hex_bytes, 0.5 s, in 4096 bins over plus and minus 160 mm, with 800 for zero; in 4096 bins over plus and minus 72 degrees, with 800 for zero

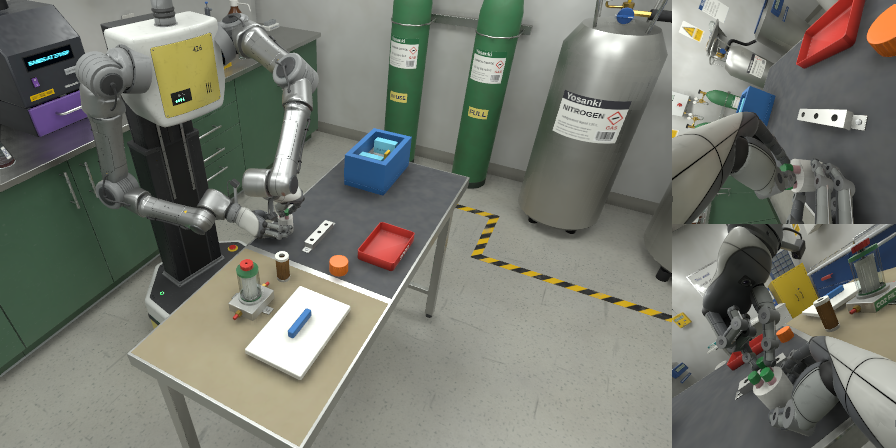R -163 909 1201, 82 42 39, 43 0 -90, 41, tips 14 20 134, 26 77 136, 6 77 136, -11 47 60. L -149 851 1193, -23 88 41, -85 2 -52, 2, tips 16 -37 134, 17 -62 136, 7 -49 68, -11 -47 60. Base. Camera 937, 0 60 80, 100 0 0

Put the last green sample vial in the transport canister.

800800800800800800BFE8008008008008008008077F57EC800800800823801856800800800FFF800800800800800800800800800800800800800800800
